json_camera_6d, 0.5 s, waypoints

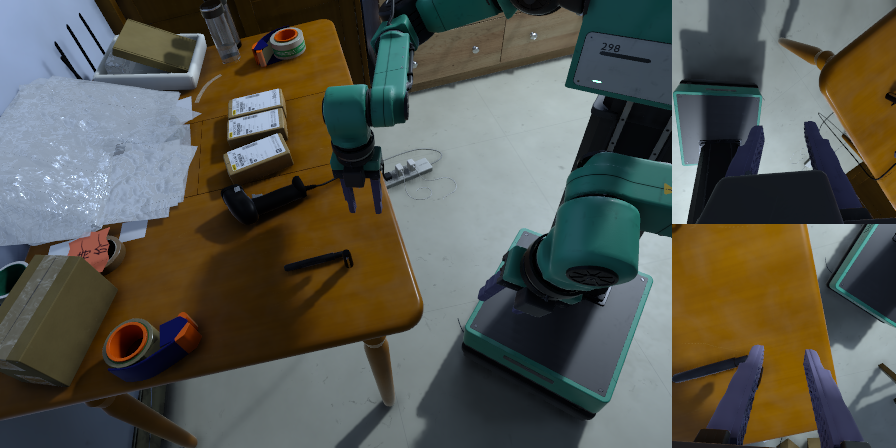R 56 -33 825, 17 60 78, 97 4 -25, 38. L 232 106 608, -1 38 92, -93 -34 13, 38. Camera 729, -17 -61 -77
{"right": {"position": [0.056, -0.033, 0.825], "rotation": [0.185, -0.799, 0.573, 0.967, 0.044, -0.250], "gripper": 0.038}, "left": {"position": [0.232, 0.106, 0.608], "rotation": [-0.362, 0.859, -0.361, -0.932, -0.340, 0.126], "gripper": 0.038}}

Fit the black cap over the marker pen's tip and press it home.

{"right": {"position": [0.014, 0.029, 0.808], "rotation": [-0.105, -0.769, 0.631, 0.981, -0.186, -0.063], "gripper": 0.038}, "left": {"position": [0.203, 0.097, 0.632], "rotation": [-0.217, 0.943, -0.253, -0.957, -0.256, -0.135], "gripper": 0.038}}
